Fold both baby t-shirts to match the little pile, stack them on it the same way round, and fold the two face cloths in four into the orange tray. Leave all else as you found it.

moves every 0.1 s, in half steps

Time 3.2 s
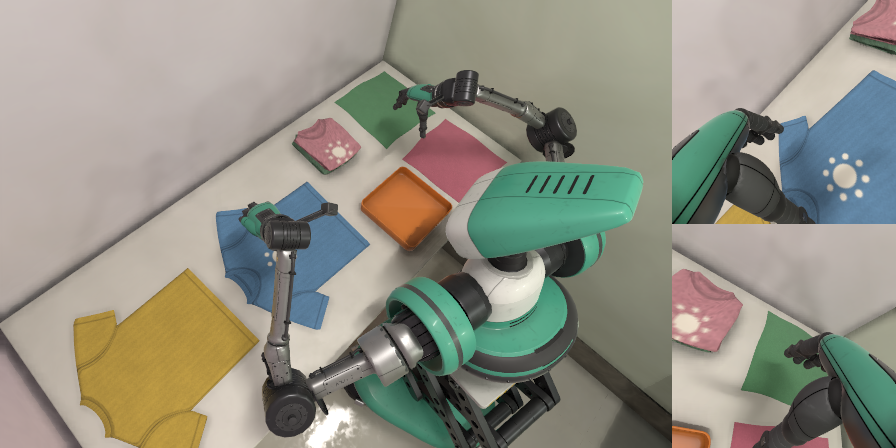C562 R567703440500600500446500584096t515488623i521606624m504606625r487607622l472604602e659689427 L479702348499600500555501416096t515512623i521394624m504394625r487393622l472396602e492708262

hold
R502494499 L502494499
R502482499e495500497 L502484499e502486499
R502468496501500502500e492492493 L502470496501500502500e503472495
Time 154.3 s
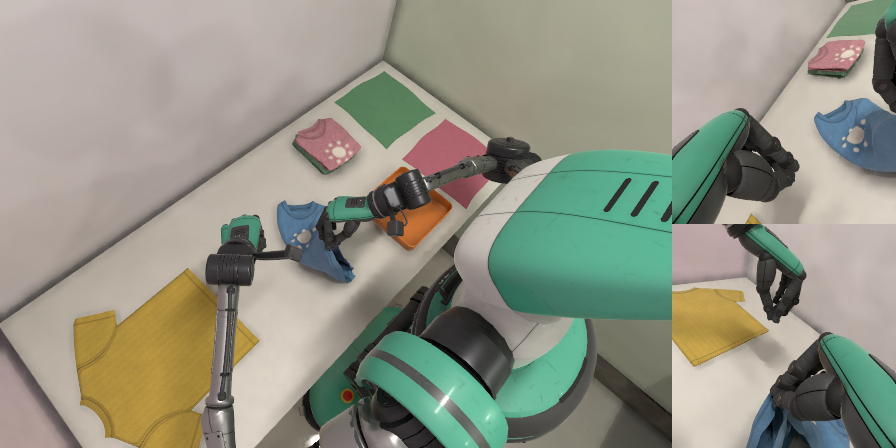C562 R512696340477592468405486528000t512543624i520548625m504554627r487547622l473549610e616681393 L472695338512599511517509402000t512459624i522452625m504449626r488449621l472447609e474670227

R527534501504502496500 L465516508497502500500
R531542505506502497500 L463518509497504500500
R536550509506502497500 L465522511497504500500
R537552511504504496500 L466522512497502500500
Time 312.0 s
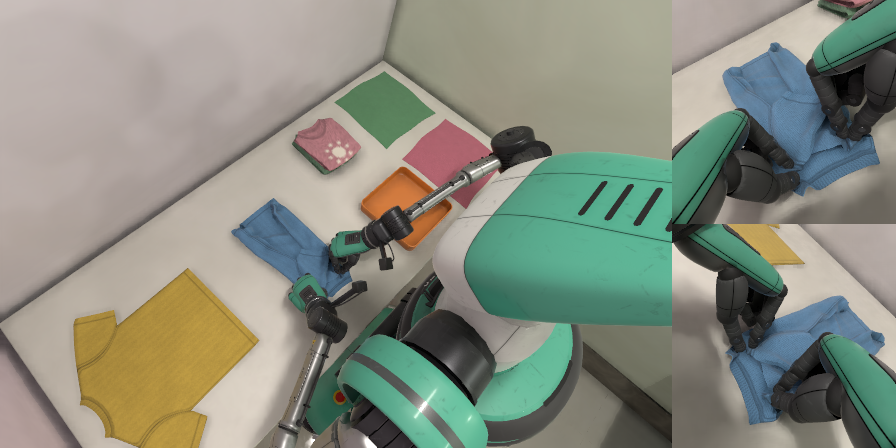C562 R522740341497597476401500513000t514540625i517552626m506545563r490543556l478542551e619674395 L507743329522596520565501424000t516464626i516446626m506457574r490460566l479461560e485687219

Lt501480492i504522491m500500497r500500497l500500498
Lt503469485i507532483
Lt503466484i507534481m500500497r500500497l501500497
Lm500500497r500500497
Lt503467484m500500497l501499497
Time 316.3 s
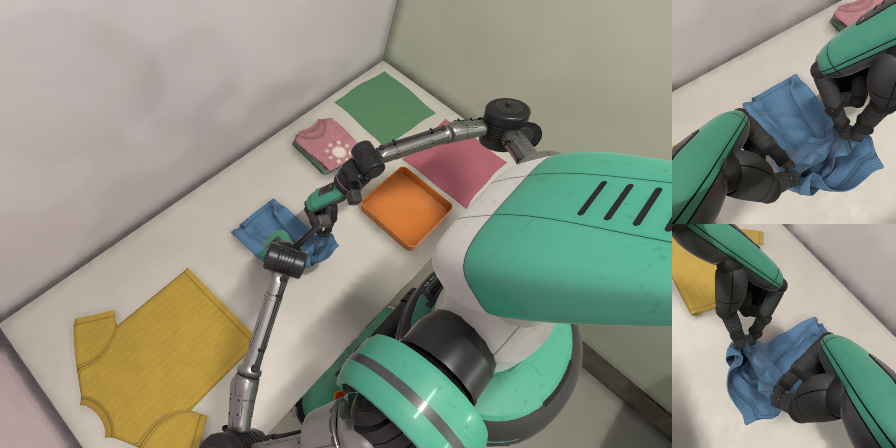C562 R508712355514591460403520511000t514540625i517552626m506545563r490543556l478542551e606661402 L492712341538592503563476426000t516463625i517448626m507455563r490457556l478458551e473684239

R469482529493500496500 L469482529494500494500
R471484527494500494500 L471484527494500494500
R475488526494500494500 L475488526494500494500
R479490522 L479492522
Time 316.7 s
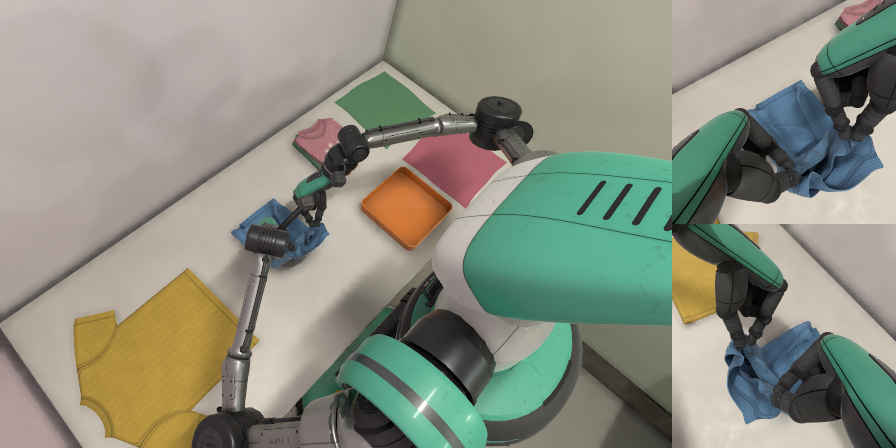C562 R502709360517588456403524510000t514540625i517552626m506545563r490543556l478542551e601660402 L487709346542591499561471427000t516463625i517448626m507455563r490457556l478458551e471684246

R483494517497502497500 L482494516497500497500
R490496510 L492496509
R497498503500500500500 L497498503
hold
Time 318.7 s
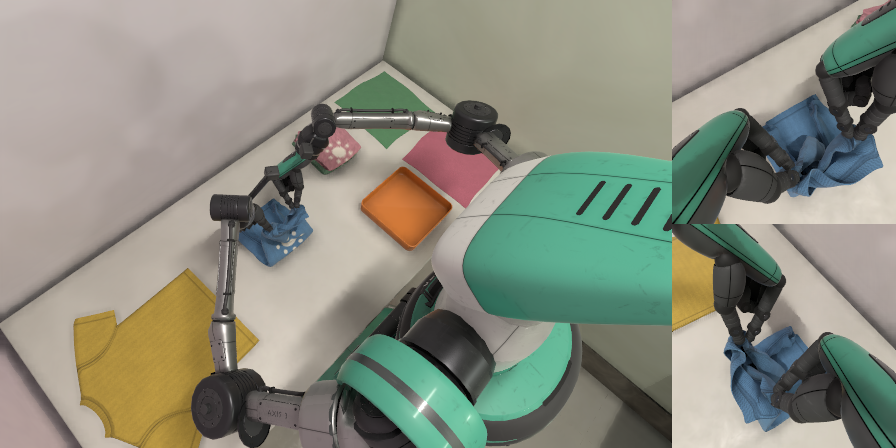C562 R489711373523584450405531508000t514540625i517552626m506545563r490543556l478542551e586662399 L473711358549587493559461429000t516463625i517449626m507455563r490457556l478458551e469681262

R472522529497500497500i507467481e462500488 L471522527497500497500
R474524530497500497500 L472522526497500497500
R476526527 L475526526
R476528527499502499500 L475528526499498499500
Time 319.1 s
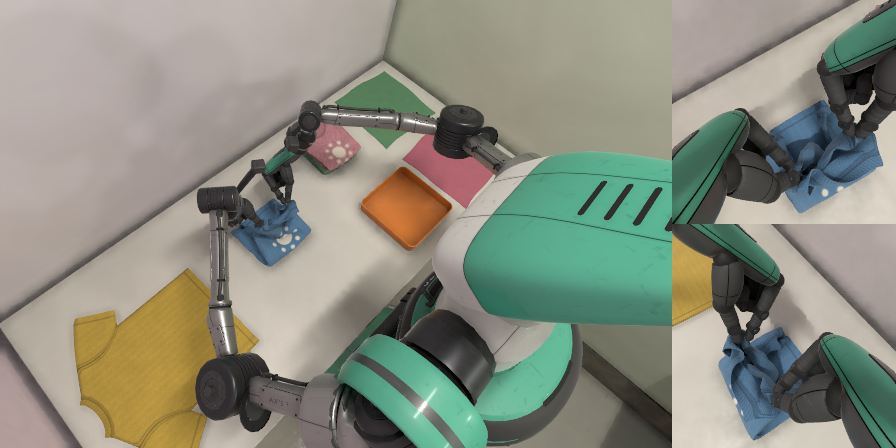C562 R484716379526582448406534507000t514540625i517552626m506545563r490543556l478542551e578662396 L467716364551586491558458430000t516463625i517449626m507455563r490457556l478458551e470680268

R476530524 L476530524
R478532523 L476532522
R479534522 L478534520499500501500
R481536520500500500500 L481534520
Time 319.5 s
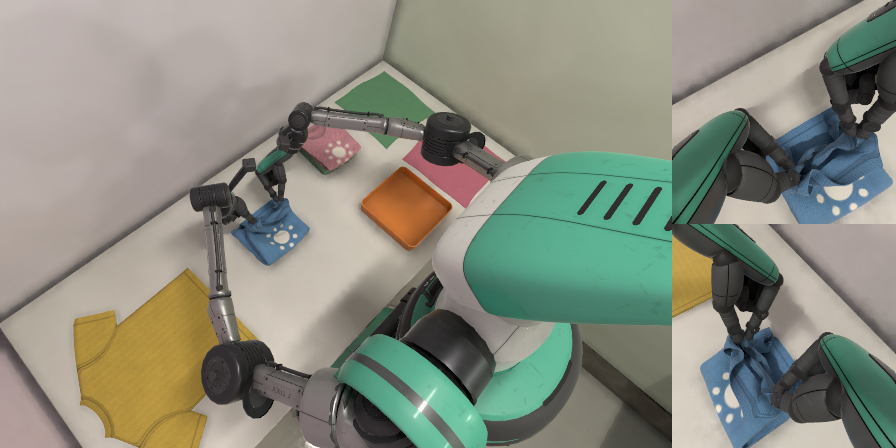C562 R479723383526581447406534507000t514540625i517552626m506545563r490543556l478542551e571664391 L462723368551585490558457430000t516463625i517449626m507455563r490457556l478458551e472680274

R485538519 L483536517
R486540517 L486538514
R487538513 L486536512
R490534510 L489534512
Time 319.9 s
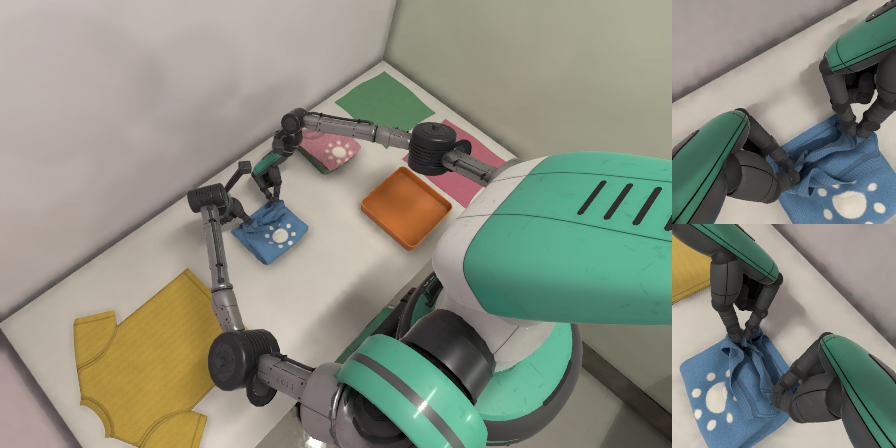C562 R475731387526581447406535507000t514540625i517552626m506545563r490543556l478542551e563666385 L459730372551585490557457430000t516463625i517449626m507455563r490457556l478458551e474680278

R493526507 L492528509
R494520506 L494520506
R496512504 L496510501
R499504501 L500504500
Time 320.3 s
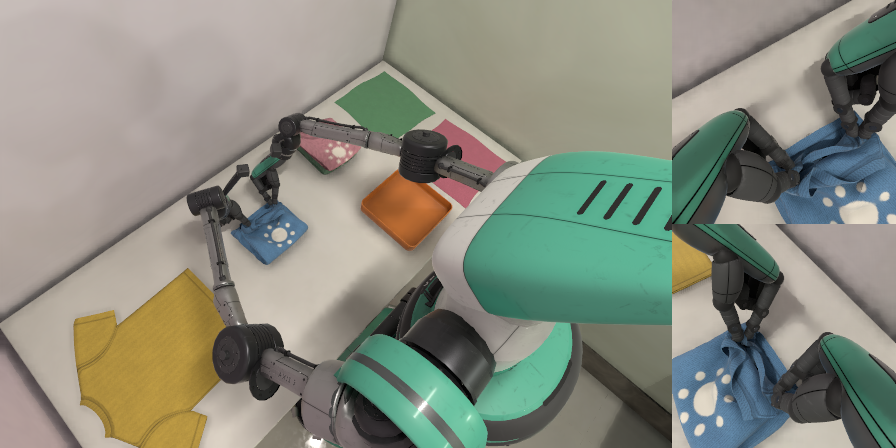C562 R474735388526581447406534507000t514540625i517551626m506545563r490543556l478542551e559666381 L457735373551585490558457430000t516463625i517449626m507455563r490457556l478458551e475680280

R500498500501500499500
hold
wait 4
Rt505533484i507468482 Li507532482
Rt504523490i505478489m500500502r500499502l500499501 Lt502476490i505523489m500500502r500501502l500501501
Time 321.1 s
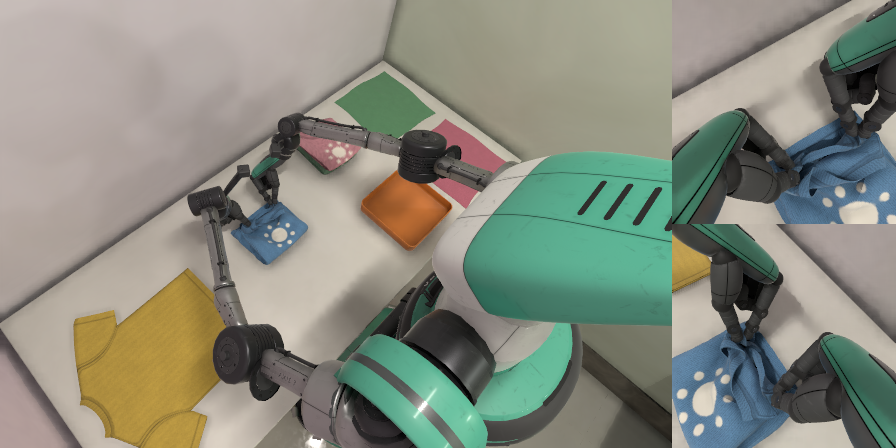C562 R474735388526581447407535507000t514540625i517551626m506545563r490543556l478542551e558666381 L457735373551585490558457430000t516463625i517448626m507455563r490457556l478458551e475680280

Rt502504497i500500499m500499506r500498505l501499503 Lt499494496i500501498m500501506r500501504l500501503
Rt501490499i498513500m500497509r500496507l501498507 Lt499506499i498487500m500503509r500503507l501503506
Rt501488500i498515500m500499508r500498507l501498506 Lt499509499i498484500m500501508r500502508l501502507
Rt501487500i498514499m500499504r500499505 Lt499510500i499486499m500501504
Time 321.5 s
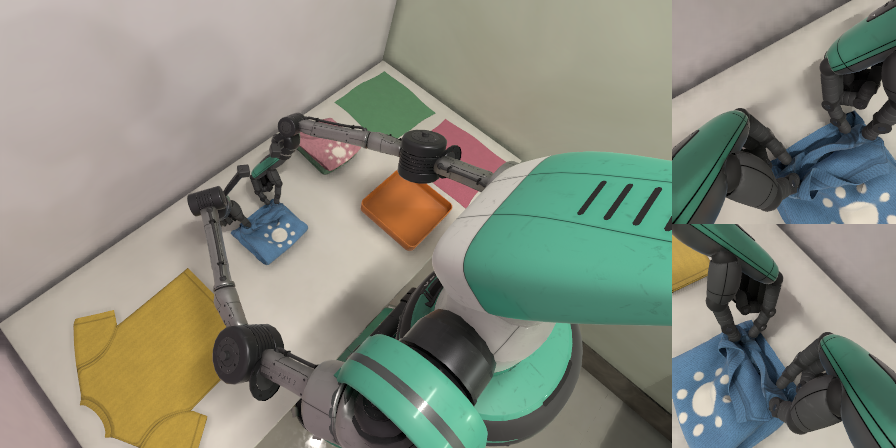C562 R474735388526581447407535507007t515532624i515563626m506543572r490540564l479540558e558666381 L457735373551585490558457430007t515469624i515436626m507457572r490460564l479461558e475680280

Rt500494501i499505500m500500502r500501503l500499502 Lt499505501i499495500m500500502
Rt500499500m500501502r500500502l500500502 Li500501500m500499502l500500501
Ri500498500r500500501 Lr500500501
Ri500498500m500501501 Lt500499500
hold
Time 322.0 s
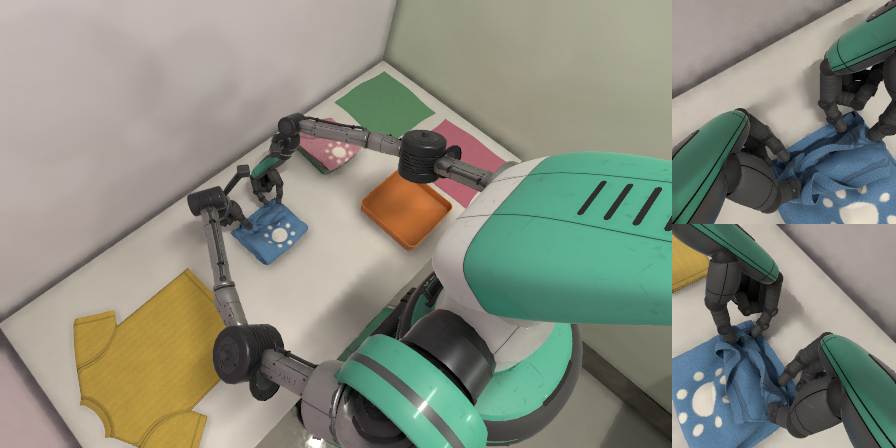C562 R474735388526581447407535507011t515529624i515565625m506544574r490540566l479539560e558666381 L457735373551585490558457430010t515471625i515435625m507456574r490460566l479461559e475680280

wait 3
R500500500
R497500503503500503500 L497500503501500501500
R493498507506500506500 L493498507506500503500
R490498513509500508500 L489498512509500506500
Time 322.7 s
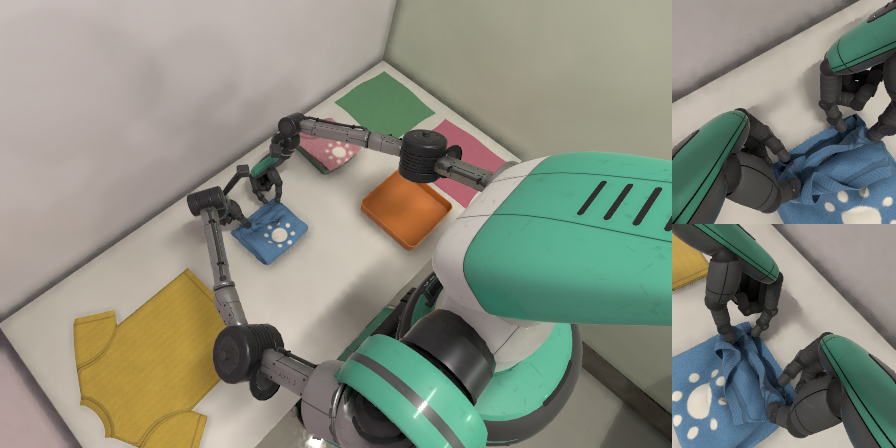C562 R473735389524583449406532508011t515529624i515565625m506544574r490540566l479539560e559666381 L456735374550586492558460429010t515471625i515435625m507456574r490460566l479461559e475680280

R489496514510500510500 L485498513510500510500
R485496519512500511500 L482498516513500513500
R483496520513500513500 L480496517514500514500
R483492520514500514500 L482494516514500514500
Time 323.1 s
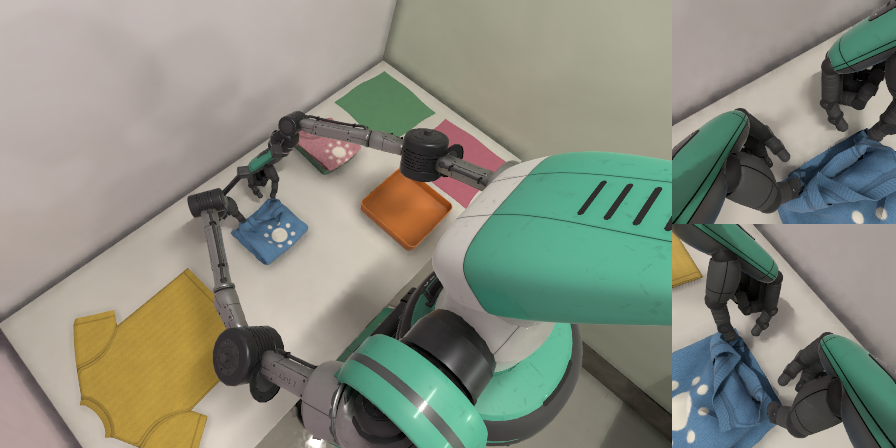C562 R469735393517588456403524510011t515529624i515565625m506544574r490540566l479539560e560666382 L452735378542591499561471426010t515471625i515435625m507456574r490460566l479461559e475681280

R486490520516500515500 L482490513514498514500
R490486516513500513500 L485488510514498511500
R493484513512502511500 L489484509513500510500
R496478510510502510500e526492522 L492478506510500510500
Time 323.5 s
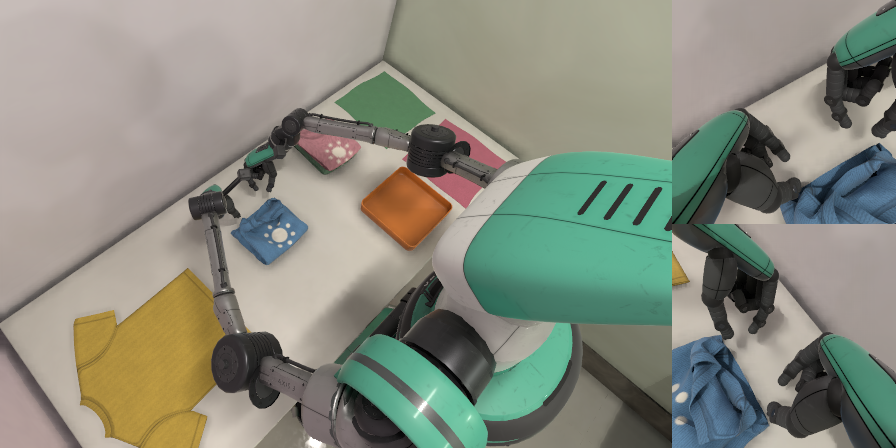C562 R467732396509593464402514512011t515529624i515565625m506544574r490540566l479539560e564666385 L449732380534594508563483424010t515471625i515435625m507456574r490460566l479461559e474682277

R497474509510500510500e526488522 L492472503510500510500
R499470507509500508500e524488521 L494472500509500508500
R500472503507500507500 L496474499507500507500
R501476501506500506500 L497476500506500506500
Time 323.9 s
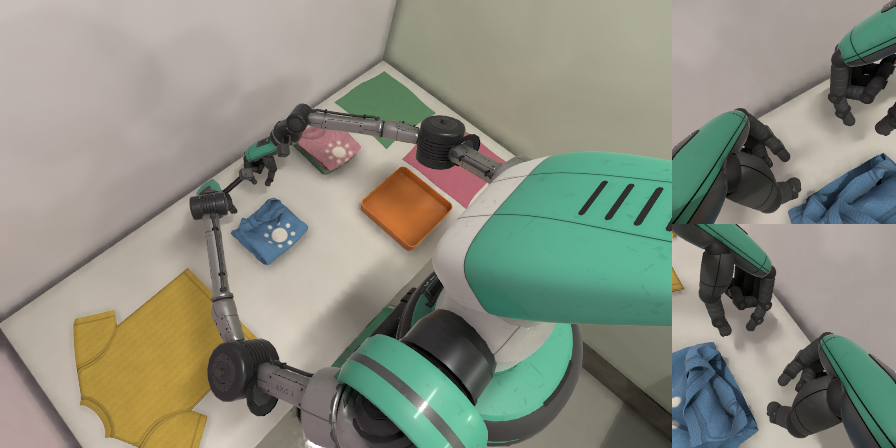C562 R467727398503595470401507513011t515529624i515565625m506544574r490540566l479539560e569664390 L447726380529595513564491424010t515471625i515435625m507456574r490460566l479461559e473682274

R501480501506500506500 L497478500506500506500
R501488501
R500494500
hold
hold
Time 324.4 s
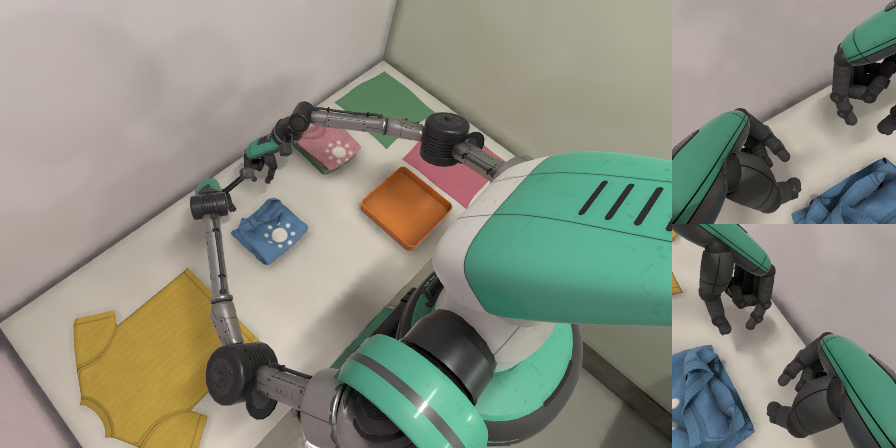C562 R467724398501596472401505513011t515529624i515565625m506544574r490540566l479539560e571664391 L447725380527595515564494424010t515471625i515435625m507456574r490460566l479461559e473682272

R507496493t500498500i500503500 L506496491t500503500i500498500
R515492487 L514492483
R524490481t500498500i500502500 L522490474t500502500i500498500
R528490474 L528490468e491504463
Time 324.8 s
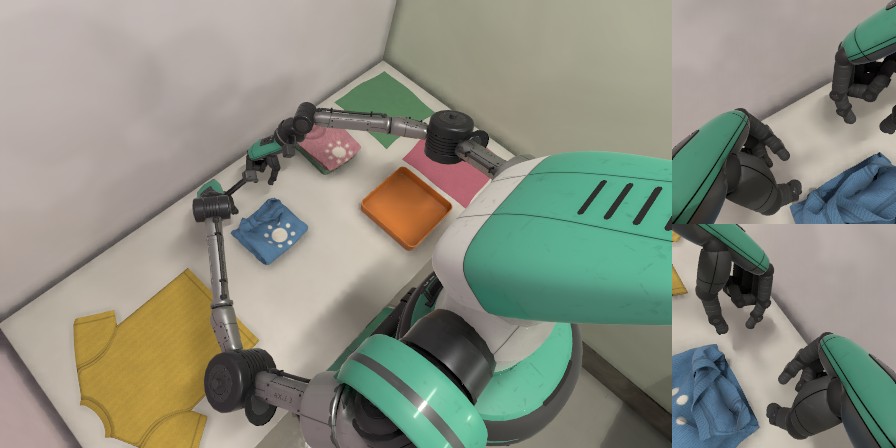C562 R469723396501596472401505513014t515527624i515567625m506544574r490540566l479539560e575664393 L450723378527595515564494424014t515474625i515433625m507456575r490460566l479461559e472683269

R532492470 L532490464
R535494467 L535492461
R535496467 L536496460
R536498465 L536498460
